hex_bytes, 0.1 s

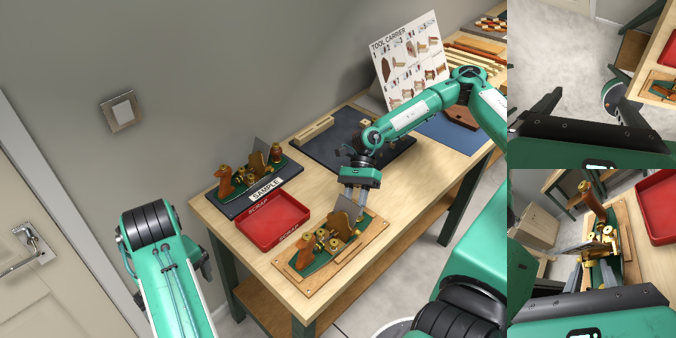R 205 813 667, -30 55 -77, -70 43 58, 34. L -188 634 338, 0 100 0, 72 0 70, 110. Base. Camera 894, -6 69 73, 100 9 0

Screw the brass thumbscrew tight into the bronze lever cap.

80A7F88046786FB769B047FB7FB800800800800000800800800
